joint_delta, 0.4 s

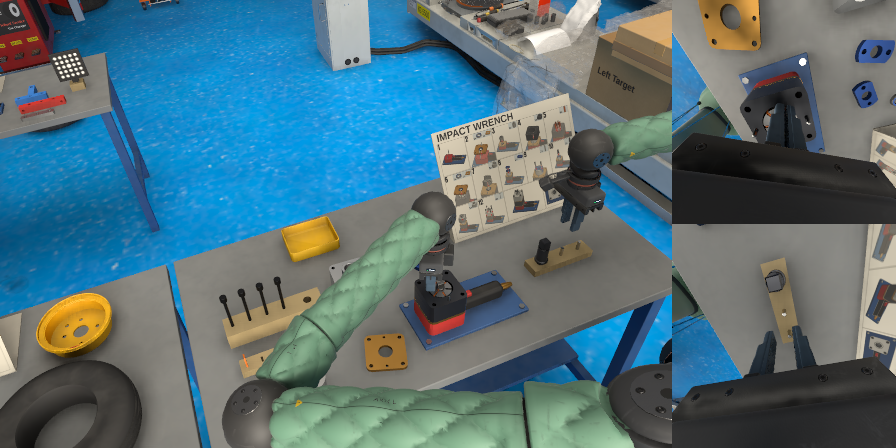R joints 78 60 -85 133 -98 90 -7, 564 -231 134, 0 0 -100, 98 -19 0, 24. L joints 69 48 -76 125 78 -97 123, 614 152 121, 0 0 -100, 75 -66 0, 2. Torso joints 660. Camera 3 675 1035, 66 -33 -67, -52 -85 -9

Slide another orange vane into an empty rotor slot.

L500500500499500500499516
